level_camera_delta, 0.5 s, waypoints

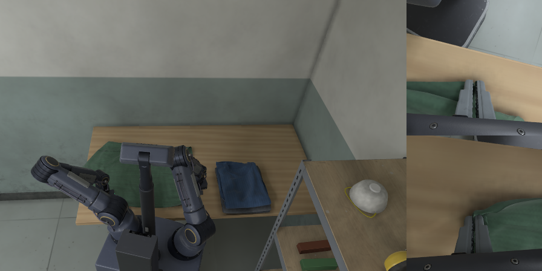R 79 1556 1114, 0 100 0, -95 0 -30, 2. L -396 1580 1009, 5 98 -21, -97 0 -26, 4. Base. Camera 1603, 6 70 72, 100 -8 0

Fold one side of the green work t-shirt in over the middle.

R500495496500510500498 L502476464467503491502 B500500500
